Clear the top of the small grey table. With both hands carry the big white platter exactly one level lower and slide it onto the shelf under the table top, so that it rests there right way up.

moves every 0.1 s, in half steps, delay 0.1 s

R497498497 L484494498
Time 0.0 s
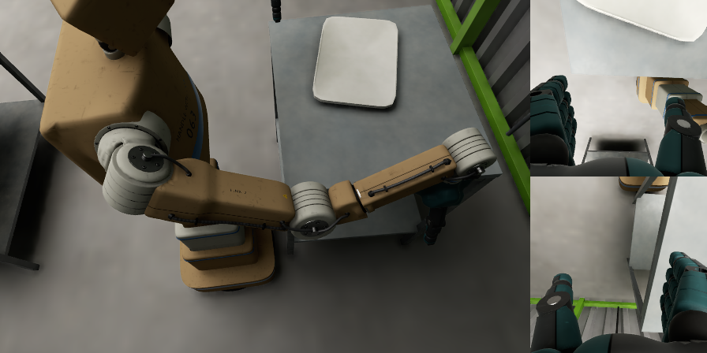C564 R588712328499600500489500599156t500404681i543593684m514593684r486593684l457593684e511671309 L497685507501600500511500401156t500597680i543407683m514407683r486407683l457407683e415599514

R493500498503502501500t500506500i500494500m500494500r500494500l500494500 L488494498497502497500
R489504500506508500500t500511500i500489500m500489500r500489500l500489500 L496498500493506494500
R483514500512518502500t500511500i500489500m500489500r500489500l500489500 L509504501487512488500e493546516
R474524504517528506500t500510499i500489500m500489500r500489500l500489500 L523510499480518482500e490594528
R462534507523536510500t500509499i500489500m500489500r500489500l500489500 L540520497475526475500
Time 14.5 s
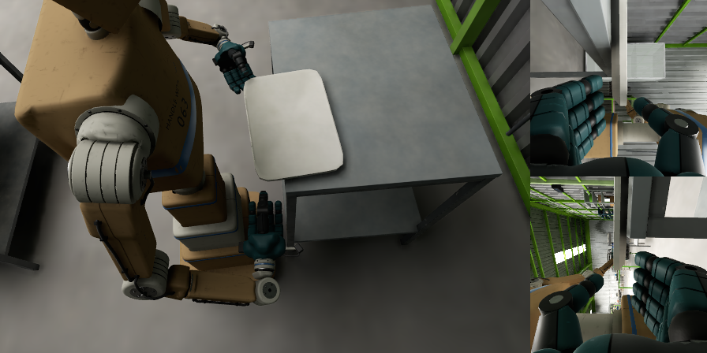C564 R483747346501500600501600500048t500462680i543536683m514536683r486536683l457536683e414702285 L467747474546501411500400499048t500538680i543464683m514464683r486464683l457464683e403688485

R500500565t500507499i500497500m500497500r500497500l500497500 L526496447498502501500t500494499i500503500m500503500r500503500l500503500
R500500571t500498501i500499500m500499500r500499500l500499500 L530496439t500502500i500501500m500501500r500501500l500501500
R500498571 L531496436t500502501
R500496565 L528496440i500499500m500499500r500499500l500499500
R499496552 L521494449
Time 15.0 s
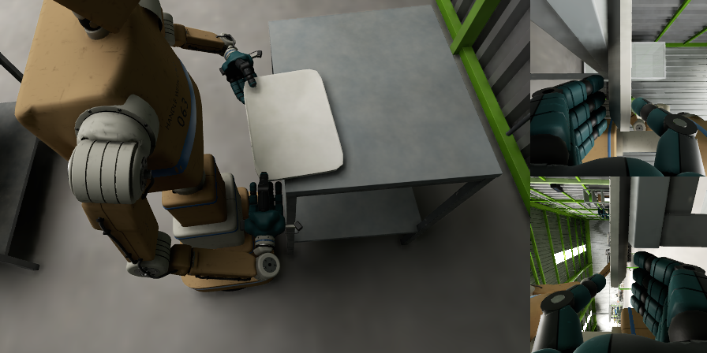C564 R484747363501499600501600501045t500464680i543535683m514535683r486535683l457535683e413705296 L475747460545500411500400500045t500537680i543466683m514466683r486466683l457466683e399691480

R497494536t500502500i500497500m500497500r500497500l500497500 L515494462t500498500i500502500m500502500r500502500l500502500
R497492520t500505500i500495500m500495500r500495500l500495500 L510492477t500495500i500504500m500504500r500504500l500504500
R498494512i500495500m500495500r500495500l500495500 L506492487i500504500m500504500r500504500l500504500
Rt500505500i500495500m500495500r500495500l500495500 L500494494t500495500i500504500m500504500r500504500l500504500
Rt500505500i500495500m500495500r500495500l500495500 Lt500495500i500504500m500504500r500504500l500504500
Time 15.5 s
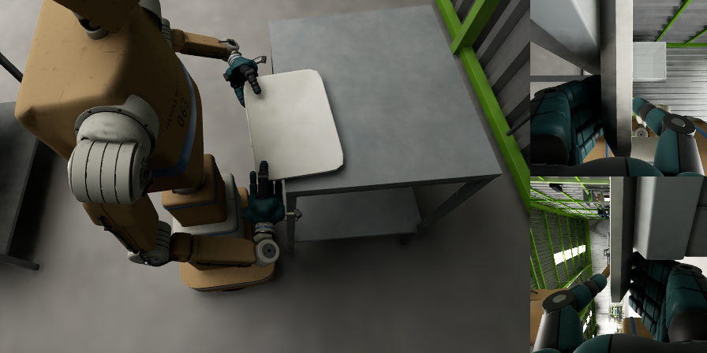C564 R484746371501500600500600500037t500467680i543530683m514530683r486530683l457530683e412706304 L478746453545500411500400500039t500534680i543469683m514469683r486469683l457469683e396692477

Rt500505500i500500501m500495500r500495500l500495500 Lt500495500i500504500m500504500r500504500l500504500
Rt500504500i500501500m500501500r500501500l500495500 Lt500495500i500504500m500504500r500504500l500504500
Rt500504500r500501500l500494500 Lt500495500i500504500m500504500r500499500l500499500
Rt500504501 Lt500495500i500505500m500499500
Rt500504501 Lt500495500i500499500m500499500
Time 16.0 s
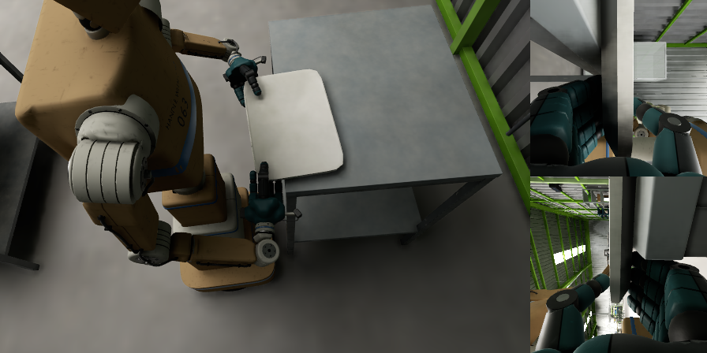C564 R484746371501500600500600500030t500472680i543528684m514528684r486528684l457528684e412706304 L478746453545500411501400500029t500528680i543472683m514472683r486472683l457472683e396692476

Rt500505500 Lt500495500i500501500
Rt500506500 Lt500497499m500502499r500502499l500502499
Rt500501500 Lt500489496i500506498m500507498r500507498l500507498
Rt500501500i500499500m500499500r500499500l500499500 Lt500481492i500510497m500511497r500511497l500511497
Rt500510497i500495499m500495499r500495499l500495499 Lt500479491i500511497m500511497r500511497l500511497
R497494499501502497500t500518492i500491497m500491497r500491497l500491497 L497494499500500496500t500479491m500511497r500511497l500511497
R497488499500502496500t500525488i500488496m500488496r500488496l500488496 L497490499500500494500
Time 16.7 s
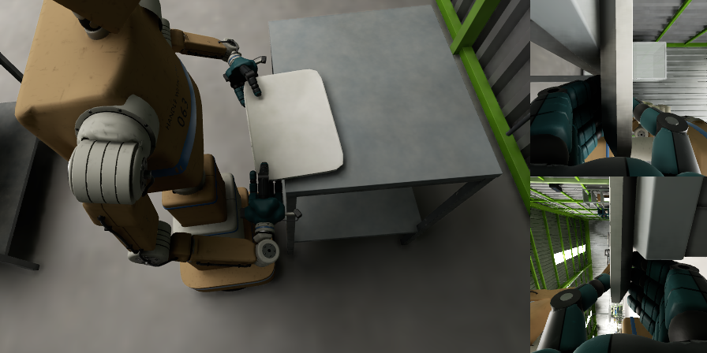C564 R484746371501500600500600500026t500477681i543528684m514528684r486528684l457528684e412706304 L478746453545500411500400500024t500523679i543473683m514473683r486473683l457473683e396692476

R499480498501500491500t500523489 L497480499499500492500
R499474496502500488500t500522490 L499472498501500491500
R499472496 L499468498501500491500
R498472494 L499470496
R499478496 L497476497
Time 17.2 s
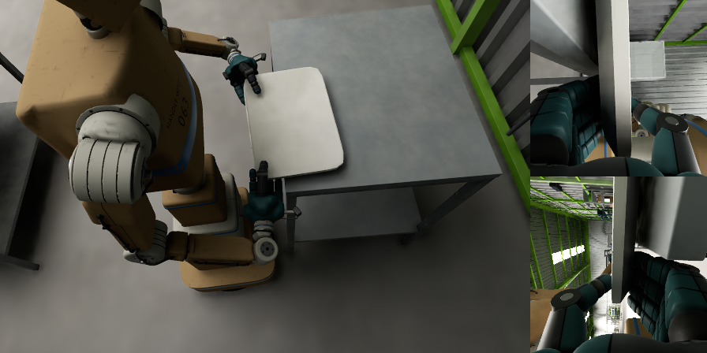C564 R484741371502500600503600500024t500479679i543529684m514529684r486529684l457529684e409705304 L478742453545499411497400500024t500523679i543473683m514473683r486473683l457473683e393691477

hold
hold
hold
R499494498503498490500 L500492496502500493500
R497494497502500488500 L498492494501500491500
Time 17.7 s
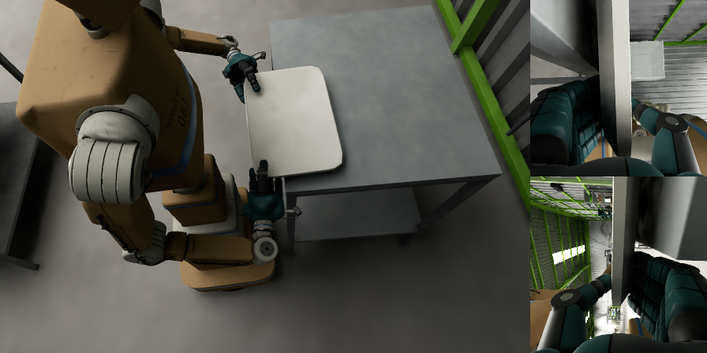C564 R484741371501500600503600500024t500479679i543529684m514529684r486529684l457529684e409705304 L478741453545498411497400500024t500523679i543472683m514472683r486472683l457473683e392691478

R491488493 L494488491
R482480488 L488480485502502495500
R470468478502502495500 L477466475
R457458468 L469456465501504497500
R449448458502504495500t500520491i500487496m500487496r500487496 L462446457t500481493i500511497m500512497r500512497l500512497
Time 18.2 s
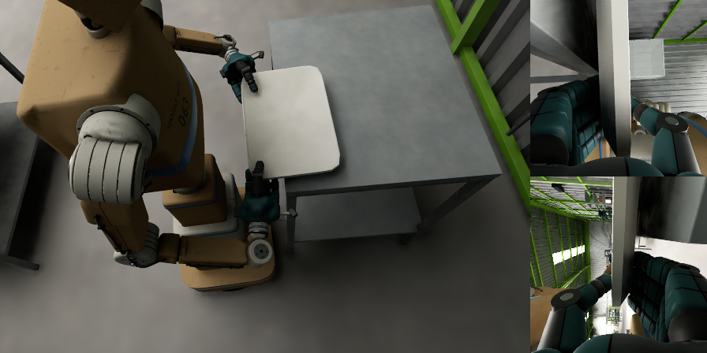C564 R480737367503500600503600500024t500479679i543529684m514529684r486529684l457529684e404704302 L475737450544499410496400500024t500522679i543472683m514472683r486472683l457472683e388689478

R447442454501504497500 L460440453499504498500
R449438452501502497500 L459438452500504500500
R450436451502502499500 L461438451500504500500
R453436452503502503500 L461436451499502503500
R453436452502502506500 L459434452498502507500
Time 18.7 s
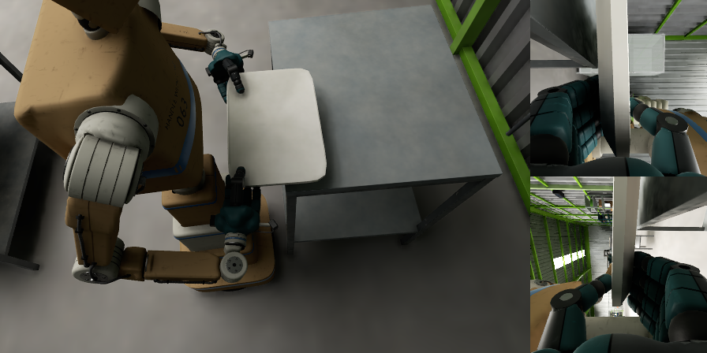C564 R466722355506502600499600498024t500479679i543529684m514529684r486529684l457529684e386695291 L465722438541501409501400500024t500522679i543472684m514472684r486472684l457472684e371681477

R454434454502500510500 L457434452499502513500
R454432456502500516500 L456434455498500518500
R462438463502498521500 L459440462497500520500
R467446472500498522500 L465450471496498523500
R477454481500498522500 L472458479496498523500
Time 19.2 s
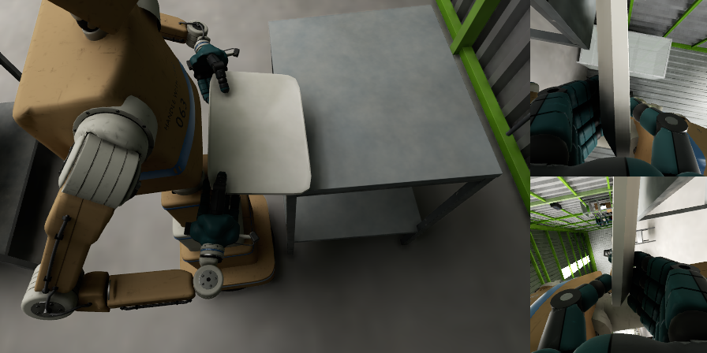C564 R455706344506504600479598497024t500479679i543529684m514529684r486529684l457529684e374679272 L453707427540507409521402502024t500522679i543472684m514472684r486472684l457472684e356665480

R481458486500498522500 L474464484496498523500
R487466490500496522500 L478470489496498523500
R491472495500496522500 L482476492496496523500
R499476498500496522500 L483482496497496525500
R503478501498496522500 L484486498497496525500
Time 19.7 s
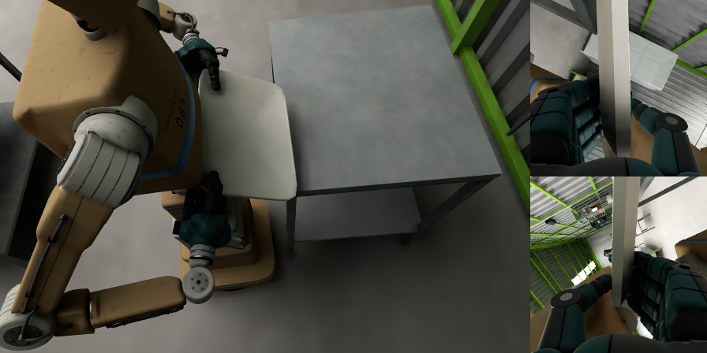C564 R451698341502508600454589494024t500479679i543529684m514529684r486529684l457528684e373668259 L447700424539515409546412506024t500522679i543472684m514472684r486472684l457472684e352648487

R506484504498494522500 L487490501496494523500
R509486505498494522500 L490492502496494523500
R511490506498494522500 L491496504496494523500
R513492510497494520500 L491496506494494524500
R515494511497494520500 L492500507495494526500t500482493i500512496m500513496r500513496l500513496
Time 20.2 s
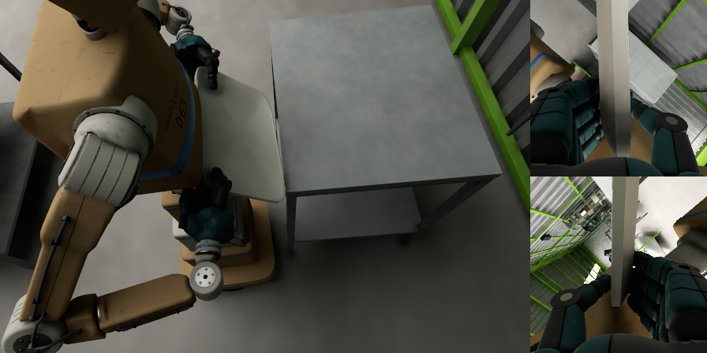C564 R453695343495511599433573488024t500478679i543528684m514528684r486528684l457528684e379669255 L443700425539521410567427512024t500522679i543472684m514472684r486472684l457472684e353636494

R518494512497494520500 L493500509495494526500
R518498512497494520500t500520492i500487496m500487496r500487496 L495502509496494523500
R517500510498494516500 L497502508497494519500
R514500507498496512500 L498502505496496512500
R508498503500498504500 L498500501498498507500
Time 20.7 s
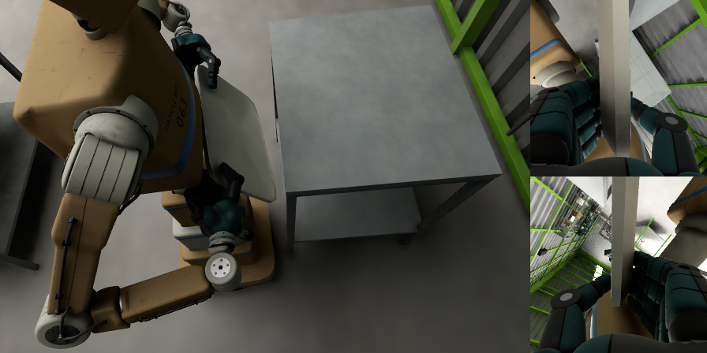C564 R457696347486514598418555481024t500478679i543528684m514528684r486528684l457528683e387680260 L442701428538526411582446520024t500522679i543472684m514472684r486472684l457472684e355630497

R504496500502498499500
R501496497 L499494498502500499500
hold
hold
hold
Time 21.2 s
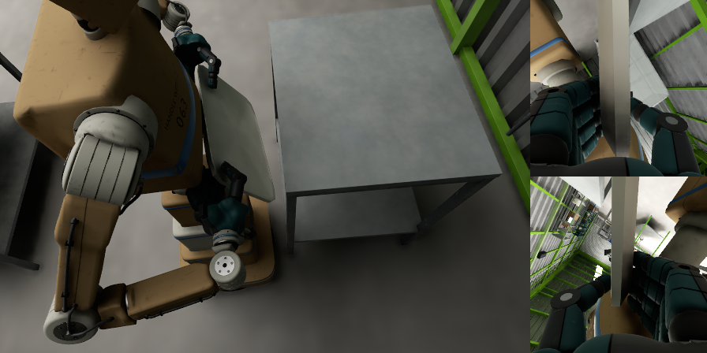C564 R457696347485514598418553480024t500478679i543528683m514528683r486528683l457528683e388681261 L442702428538526411582447520024t500522679i543472684m514472684r486472684l457472684e356629498

R499494498501500497500
R501496497 L499498498
R501502497e500504496 L499502498e503502503
R501512497e500514496 L501510497e504510505
R500520496e500522496 L501520497t500483494e504518505
R501526497e500528496 L501526497e503526503
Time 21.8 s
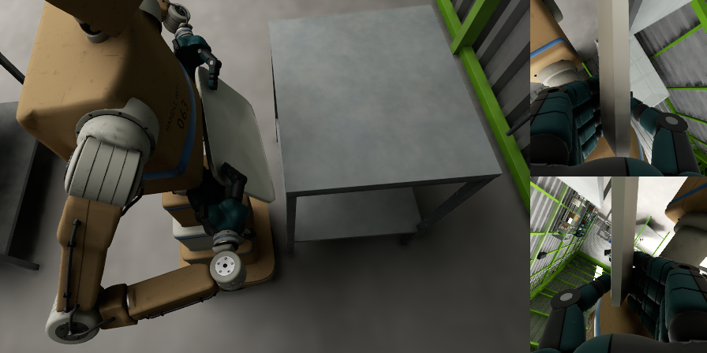C564 R457699347485514598418553480024t500478679i543528683m514528683r486528683l457528683e388683261 L441704428538526411583447520024t500522679i543472684m514472684r486472684l457472684e356631498

R499534498e499536498 L499534498e503532503
R499540498e500542500 L499540498e500542500
R501546497e498546505 L499548498e495554493
R501546497e500546504 L501548497e494556491
R501544497e499544503 L501544497e499548498
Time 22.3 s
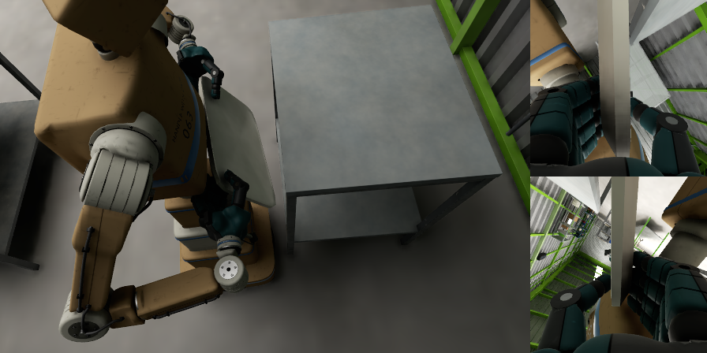C564 R457712347485514598417553480024t500478679i543528683m514528683r486528683l457528683e388696262 L441717428538526411582447520024t500523679i543472684m514472684r486472684l457472684e354646496

R501540497e499540498 L501538497e504536505
R501536497e501540497 L501536497502500499500e505534507
R501538497e499540498 L499538498e504536505
R499538498e499540498 L499538498e503538503
R499536498e499538496 L499536498e504534505
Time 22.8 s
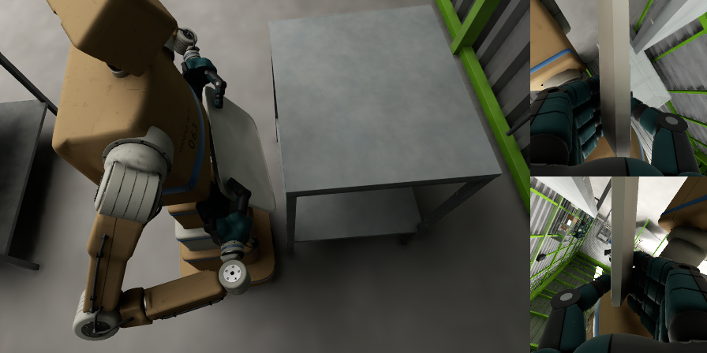C564 R457724347485514598417553480024t500478679i543528683m514528683r486528683l457528683e388708263 L441729428538526411583447520024t500523679i543472684m514472684r486472684l457472684e354658496

R499538498e501540497 L501538497e503538503
R501536497t500519493i500487496e500540496 L501536497e505534507
R501538497e501540497 L501538497e503538503
R501536497e501538497 L499538498e504536505
R499540498e500540500 L499540498e503538503
